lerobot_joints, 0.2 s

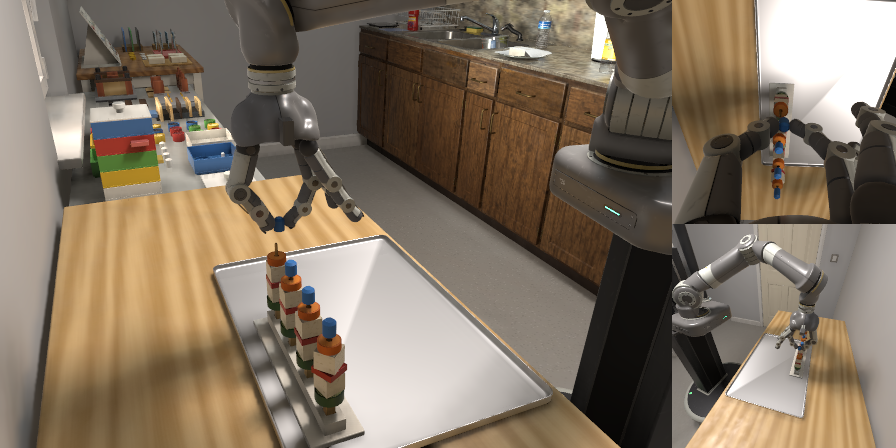R joints -45 57 -74 86 27 94 111, 665 23 201, 0 0 -100, -99 -14 0, 11, tips 0 -18 176, 30 96 175, 0 16 178, -30 105 172. Torso joints 745. Base. Camera 754 710 519, -22 -87 -44, -97 24 1
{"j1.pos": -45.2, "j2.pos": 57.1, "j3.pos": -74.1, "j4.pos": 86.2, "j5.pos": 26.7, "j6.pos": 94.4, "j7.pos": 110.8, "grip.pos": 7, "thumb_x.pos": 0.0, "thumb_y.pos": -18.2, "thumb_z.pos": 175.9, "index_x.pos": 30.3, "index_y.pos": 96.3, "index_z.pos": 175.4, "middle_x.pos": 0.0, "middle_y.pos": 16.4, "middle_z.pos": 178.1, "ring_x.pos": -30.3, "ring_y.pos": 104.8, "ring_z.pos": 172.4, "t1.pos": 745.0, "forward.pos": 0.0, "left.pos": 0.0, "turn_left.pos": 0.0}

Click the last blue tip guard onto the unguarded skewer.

{"j1.pos": -45.2, "j2.pos": 57.2, "j3.pos": -73.9, "j4.pos": 85.1, "j5.pos": 26.5, "j6.pos": 95.1, "j7.pos": 111.3, "grip.pos": 0, "thumb_x.pos": 0.0, "thumb_y.pos": -12.4, "thumb_z.pos": 174.1, "index_x.pos": 30.3, "index_y.pos": 94.0, "index_z.pos": 175.9, "middle_x.pos": 0.0, "middle_y.pos": 6.8, "middle_z.pos": 174.7, "ring_x.pos": -30.3, "ring_y.pos": 108.1, "ring_z.pos": 169.5, "t1.pos": 745.0, "forward.pos": 0.0, "left.pos": 0.0, "turn_left.pos": 0.0}
